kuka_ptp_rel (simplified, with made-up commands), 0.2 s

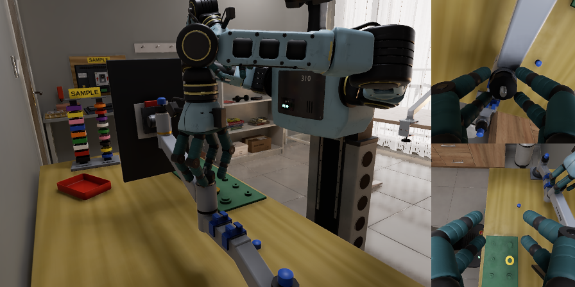R joints 107 34 -68 104 123 -76 76, 379 35 1158, -3 65 -76, 100 4 0, 48, tips 19 -32 131, 19 32 131, -19 32 131, -19 -32 131. L joints 108 34 -101 68 -76 94 -129, 575 225 984, 1 1 -100, -95 -31 -1, 29, tips 19 22 131, 19 -23 131, -19 -22 131, -19 22 131. Torso joints 616. Base. Camera 794 665 1180, -47 -84 -27, -87 49 -4

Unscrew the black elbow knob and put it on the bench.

R: GRIP(48.5)
L: PTP_REL {A1 -0.40, A2 0.21, A3 0.83, A4 0.02, A5 -0.40, A6 0.33, A7 -7.82}
L: GRIP(17.0)
L: SET_thumb({thumb_x 0.0, thumb_y 2.1, thumb_z -0.9})
L: SET_index({index_x 0.0, index_y -1.1, index_z -1.9})
L: SET_middle({middle_x 0.0, middle_y -0.1, middle_z -1.9})
L: SET_ring({ring_x 0.0, ring_y 0.1, ring_z -1.9})
